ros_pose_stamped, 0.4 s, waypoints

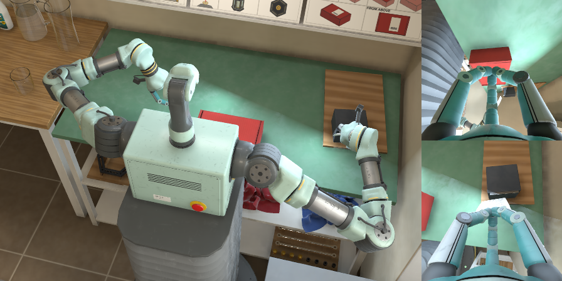R 413 -465 188, 69 10 -72, -27 -88 -39, 0, tips 0 -5 146, 6 2 146, -5 5 145. L 428 175 177, 0 -42 -91, 91 38 -18, 0, tips 0 8 146, 7 -3 146, -6 -3 147. Base. Camera -760 -287 1553, 60 16 -79, 24 -97 -1
right_pose: {position: {x: 0.4132, y: -0.4646, z: 0.1884}, orientation: {x: -0.904, y: 0.201, z: -0.352, w: 0.136}}
right_gripper: {position: 0.0000}
right_thumb: {thumb_x: 0.0000, thumb_y: -0.0053, thumb_z: 0.1456}
right_index: {index_x: 0.0061, index_y: 0.0018, index_z: 0.1459}
right_middle: {middle_x: -0.0045, middle_y: 0.0052, middle_z: 0.1447}
left_pose: {position: {x: 0.4283, y: 0.1752, z: 0.1775}, orientation: {x: 0.525, y: 0.823, z: -0.182, w: 0.115}}
left_gripper: {position: 0.0000}
left_thumb: {thumb_x: 0.0000, thumb_y: 0.0083, thumb_z: 0.1463}
left_index: {index_x: 0.0065, index_y: -0.0031, index_z: 0.1465}
left_middle: {middle_x: -0.0065, middle_y: -0.0030, middle_z: 0.1470}
base: {forward: 0.0000, left: 0.0000, turn_left: 0.000}

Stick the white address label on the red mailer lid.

right_pose: {position: {x: 0.4534, y: -0.4106, z: 0.2156}, orientation: {x: -0.911, y: 0.222, z: -0.323, w: 0.131}}
right_gripper: {position: 0.0441}
right_thumb: {thumb_x: 0.0000, thumb_y: 0.0247, thumb_z: 0.1226}
right_index: {index_x: -0.0299, index_y: -0.0172, index_z: 0.1089}
right_middle: {middle_x: 0.0275, middle_y: -0.0168, middle_z: 0.1107}
left_pose: {position: {x: 0.4288, y: 0.1752, z: 0.1771}, orientation: {x: 0.525, y: 0.823, z: -0.182, w: 0.116}}
left_gripper: {position: 0.0001}
left_thumb: {thumb_x: 0.0000, thumb_y: 0.0050, thumb_z: 0.1446}
left_index: {index_x: 0.0019, index_y: -0.0002, index_z: 0.1442}
left_middle: {middle_x: -0.0017, middle_y: -0.0005, middle_z: 0.1441}
base: {forward: 0.0000, left: 0.0000, turn_left: -0.001}
